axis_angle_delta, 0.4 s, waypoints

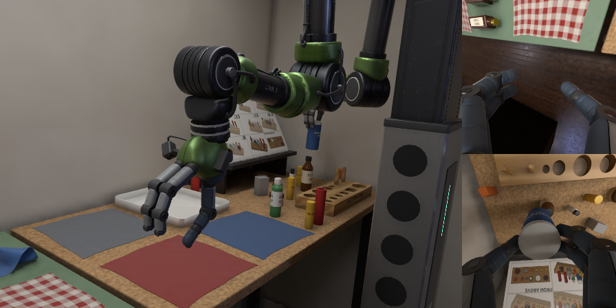R 377 -502 1063, 1 0 -100, 0 100 0, 41, tips 0 -30 145, 12 30 147, -12 27 146. L 94 552 1003, 2 52 -86, -3 -85 -52, 60, tips 0 39 145, 12 -38 146, -12 -38 146. Base. Camera -294 959 1226, 58 -80 -19, -80 -60 6

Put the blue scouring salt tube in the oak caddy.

right position: -9.8 12.1 -1.1; rotation: 0.75 0.66 -0.01 0.3; gripper: 2.7; thumb: 0.0 1.2 -0.3; index: 0.0 -1.2 -0.3; middle: 0.0 -0.7 -0.1
left position: -0.1 0.1 0.0; rotation: -0.58 -0.80 -0.12 0.1; gripper: 6.1; thumb: 0.0 0.0 0.0; index: 0.0 0.0 0.0; middle: 0.0 0.0 0.0
base: 0.0 0.0 0.0
